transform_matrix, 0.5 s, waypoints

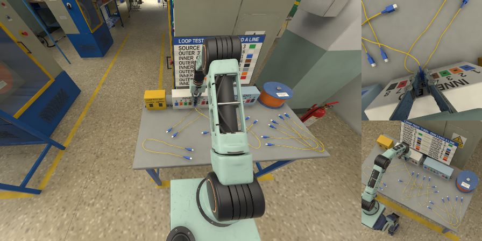R 634 -10 76, 3 0 -100, -1 100 0, 14. Base. Camera -5 131 701, 61 -3 -79, -5 -100 0
matrix: -1.000 -0.008 0.026 0.634 -0.008 1.000 0.004 -0.010 -0.026 0.004 -1.000 0.076; gripper: 0.014
base: 0.000 0.000 0.000

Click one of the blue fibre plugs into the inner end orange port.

matrix: -0.997 -0.078 0.026 0.614 -0.078 0.997 0.006 -0.013 -0.026 0.003 -1.000 0.089; gripper: 0.027
